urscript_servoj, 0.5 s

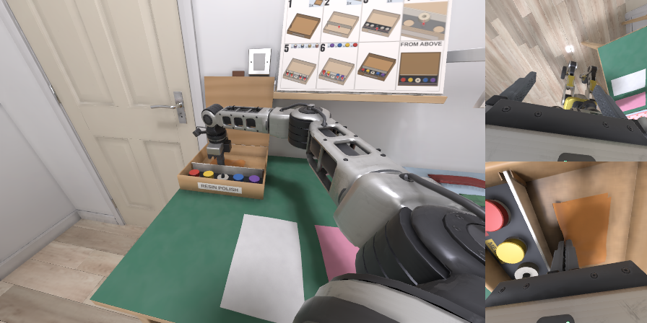R joints 98 44 -101 64 88 -84 -18, 574 -368 36, 10 -14 -99, 60 -78 17, 2. L joints -10 145 46 86 147 -110 36, 329 234 379, 0 0 -100, 0 -100 0, 110. Torso joints 274. Base. Head -42 30. Camera 107 -61 372, 64 -58 -50, -67 -74 0
servoj([1.7019, 0.7711, -1.7647, 1.1173, 1.5376, -1.4731, -0.3088]) # right
rq_move(251) # right
servoj([-0.1715, 2.5361, 0.7989, 1.5042, 2.5646, -1.9130, 0.6250]) # left
rq_move(0) # left
set_torso([0.274])
set_base([0.000, 0.000, 0.0000])
set_head([-0.7334, 0.5232])

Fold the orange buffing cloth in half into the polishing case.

servoj([1.6884, 0.7703, -1.7554, 1.1000, 1.5580, -1.4734, -0.3257]) # right
rq_move(255) # right
